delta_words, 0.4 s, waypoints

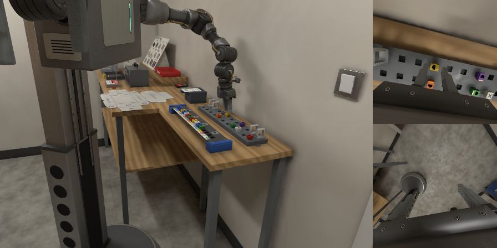R -160 32 310, 0 100 0, -24 0 -97, 110. L 231 418 1272, 20 98 8, 37 0 -93, 32. Base. Camera 479, 1 37 93, 100 -3 0

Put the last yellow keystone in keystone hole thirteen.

R right 0 L left 1 down 20 tipaway 0 B500500500
